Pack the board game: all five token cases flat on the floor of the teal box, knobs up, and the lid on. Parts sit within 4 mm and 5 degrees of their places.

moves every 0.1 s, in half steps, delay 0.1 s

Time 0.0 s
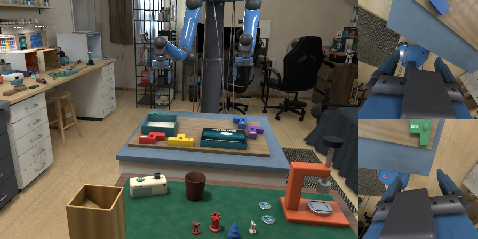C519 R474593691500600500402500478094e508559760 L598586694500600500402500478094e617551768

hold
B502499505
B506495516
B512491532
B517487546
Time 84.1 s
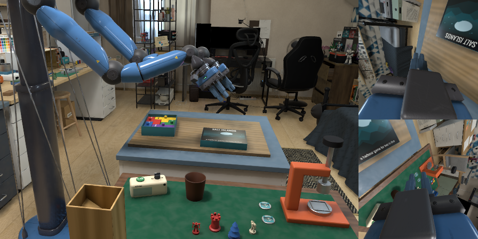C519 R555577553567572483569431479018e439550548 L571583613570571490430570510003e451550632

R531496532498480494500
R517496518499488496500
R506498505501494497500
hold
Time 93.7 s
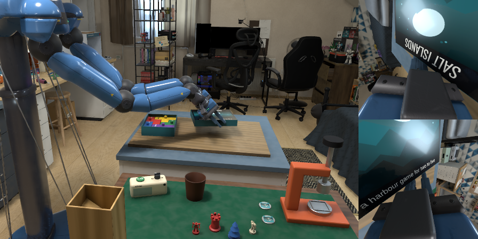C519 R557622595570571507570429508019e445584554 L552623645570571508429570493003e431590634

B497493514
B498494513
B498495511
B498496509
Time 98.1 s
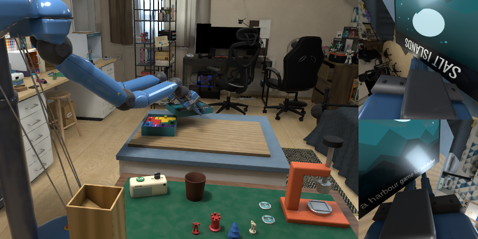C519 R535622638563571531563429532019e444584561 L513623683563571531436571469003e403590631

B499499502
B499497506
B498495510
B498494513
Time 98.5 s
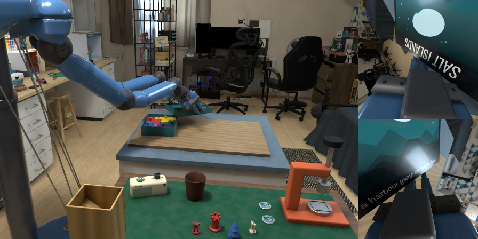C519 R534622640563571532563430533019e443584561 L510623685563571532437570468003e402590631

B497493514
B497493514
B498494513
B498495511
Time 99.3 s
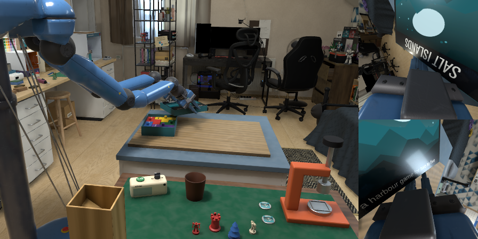C519 R529622646561571535561429537019e443584562 L503623689561571536439571465003e398590630

hold
hold
R492496503501496502500 L496498483499496498500
R489496498501490502500 L485500474499490498500
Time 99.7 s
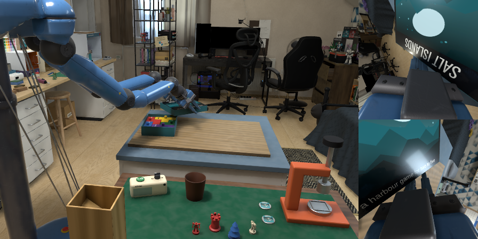C519 R529622646560571536560430538019e443585562 L503623689560571537439571464003e397590629

R484496494502484499500 L469500461500482500500
R480498489502476499500 L456498450500476500500
R475498485501470502500 L448498438499470498500
R473498485501468502500 L442498433499468498500
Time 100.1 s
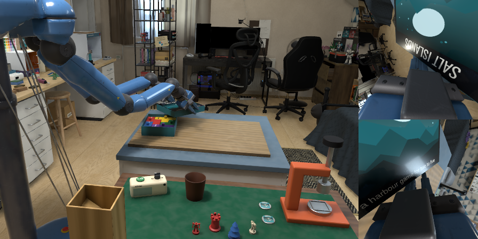C519 R527622643555571544554429546019e442589558 L495623682555571545445571456003e393596623

R469498487501466502500 L440498430500466500500
R468500485501466502500 L442500428500464500500
R465500485503466501500 L443498427499464498500
R462500487503466501500 L445498426499466498500
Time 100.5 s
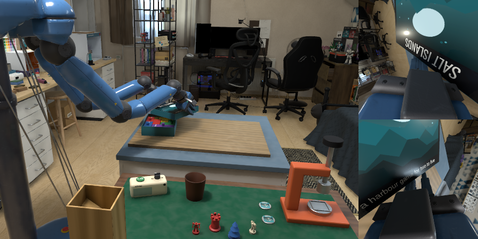C519 R522622638542571556541430558018e441595550 L481623668542571557458571443003e384605613

R459498487501466502500 L444498425500466500500
R458498488501464502500 L445498423500466500500
R455500487501464502500 L448498424499464498500
R455500487501466502500 L451498424499464498500
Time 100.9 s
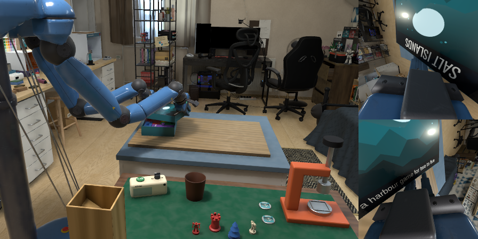C519 R514621634524571567522429567018e441599544 L466623651524570567477571434003e377609603

R455502487499468503500 L455500427500468500500
R455504487499470503500 L461500432500470500500
R462504490501476502500 L469500444499474498500
R468504493501480502500 L480500456499480498500
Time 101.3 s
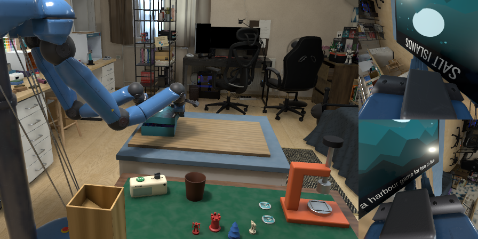C519 R507622631511571570509429570019e441600541 L457624638510570571490571431003e376610598

R475502495499488503500 L488498472499488498500
R482502498499494503500 L496498483499492498500
R486504500 L502500492
R488506501 L505500497
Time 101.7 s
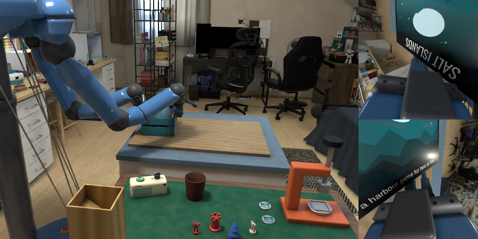C519 R504622630505571571503429571018e441600540 L454624633504570571496571430003e376610596

L506500498
hold
hold
hold
R488502501503498501500 L505498497502500499500
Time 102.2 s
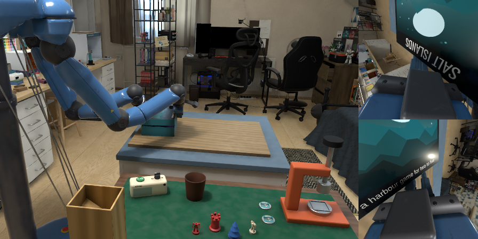C519 R504623630505571571503429571018e440600540 L454625633504570571496571430003e376610596

R487500499504498499500 L503498493503498498500
R488498496507498500500 L499498491507498496500
R489498498508498497500 L500500493505498494500
R492500498507500496500 L502506496505498494500
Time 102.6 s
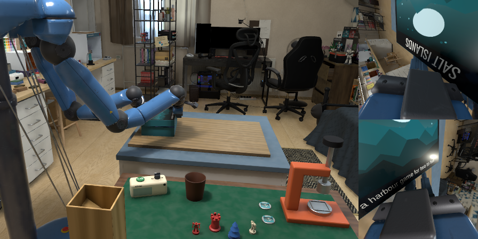C519 R504622629505567574501426568018e439602538 L453625632505567574498574433003e374610595

R494500502 L503506501504500495500
R498502504 L508502504
R503500508500500500500 L509498506
R503500508 L509498506
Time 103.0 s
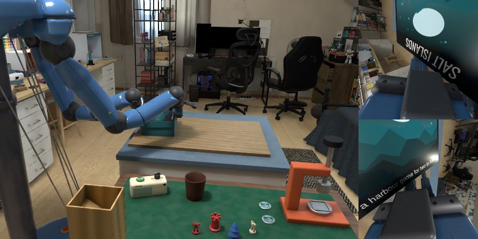C519 R504623630506566575500425566019e439602538 L454626632506566575499575434003e374611595

R504502507499500503500 L508498504498498501500
R503506505498500504500 L507500503497498502500
R502510503498500504500 L505502504497500502500
R498512501498500504500 L504504502498500504500
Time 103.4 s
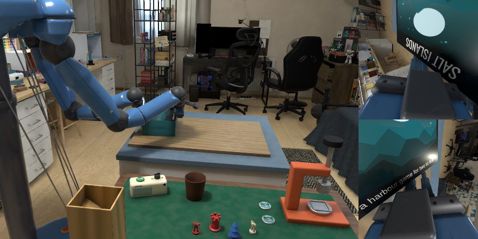C519 R505624631505567574501426567019e440601539 L454626633505567574499574433003e375610596

R498510501496500505500 L503504501498500504500
R498510501496500505500 L503504501498500504500
R497512499498500504500 L503504501495500503500
R497512499498500504500 L503504501495500503500
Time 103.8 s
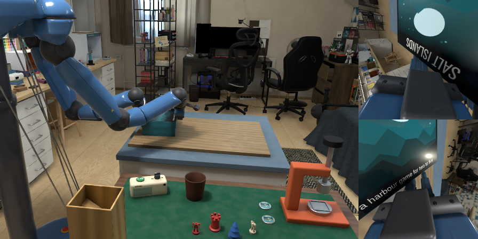C519 R505627631503569572503428569018e441600540 L455628633503569572496572431003e376610596

R497510499498500504500 L503504501
R497510499 L503508501
R497512499 L503510501
R497512499 L502512499
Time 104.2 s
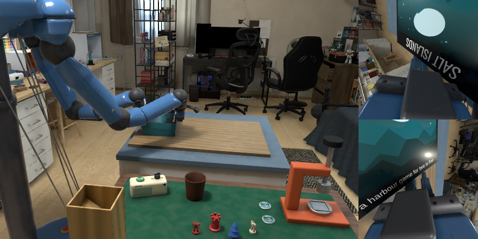C519 R505629631502570572504428569018e442600540 L455629633502570572495572430003e376609596

R497512499 L502512499
R497510499 L503510501
R497510499 L503510501
R497512499 L503510501
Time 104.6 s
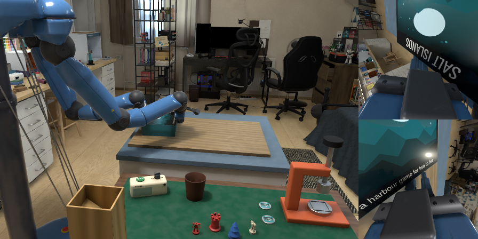C519 R505631631502570572504428569018e441600540 L455632633502570572495572431003e376610596

R497510499 L503510501
R497508499 L503508501
R497508499 L503506501
hold
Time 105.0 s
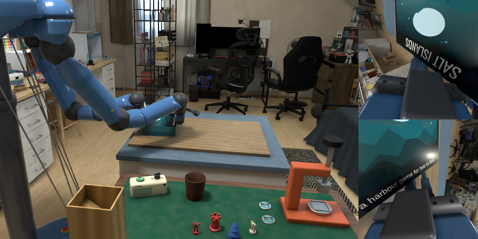C519 R505633631502570572504428569018e441600540 L455634633502570572495572431003e375610596

hold
hold
R503502501 L496498501
R511500498 L488498501
R521488498 L481488501
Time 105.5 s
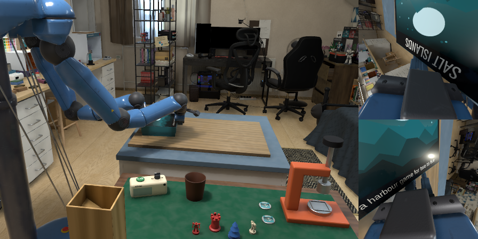C519 R506633631502570572504428570018e442599540 L454633633502570572495572430003e374610596

R522476500 L478476500
R513468498 L484466501
R503462498 L491462501501500502500
R500458493 L484460498506498501500
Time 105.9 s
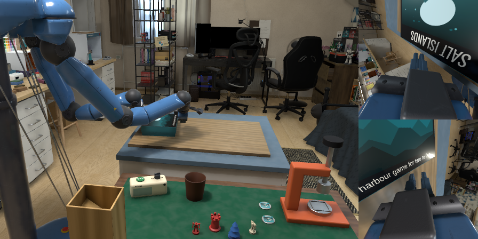C519 R510629631502570572504428570018e445598541 L451629633503570572495572430003e373611596

R500452486500500500540 L469458497514498500540
R498432472500500500540 L445442494523500499540
R497410463500500500540 L427422492530500499540
R498412465500500500540 L427424492530500499540
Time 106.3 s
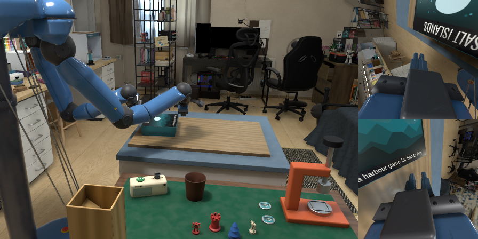C519 R510615626502570572504428570028e446597540 L442616632503560580496580440003e366613595

R498430472500500500540 L442440493526500499540
R498456482498498501540 L463462496517498500540
R502474492498498501536 L480478499510498500540
L491490501506500501540
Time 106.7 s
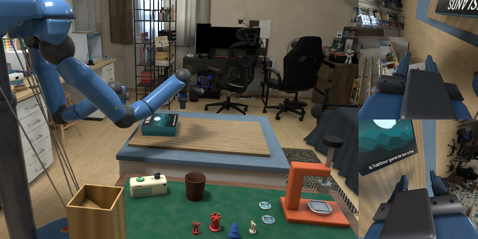C519 R509602621502570571504429570075e448596540 L430605631503547588497588453057e359615594

L498498501503500501530
R499500498
R499498498
hold
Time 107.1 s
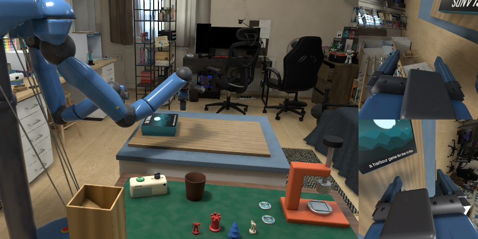C519 R509601621501570571504429570094e449596540 L430604631503545589496589455094e359615594

hold
hold
hold
hold
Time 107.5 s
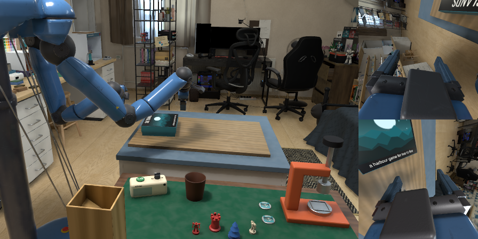C519 R509601621501570571504429570094e449596540 L430604631503545589496589455094e359615594

hold
hold
hold
hold
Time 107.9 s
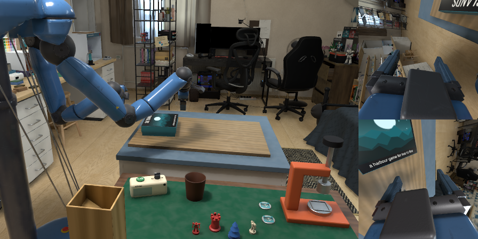C519 R509601621501570571504429570094e449596540 L430604631503545589496589455094e359615594

done
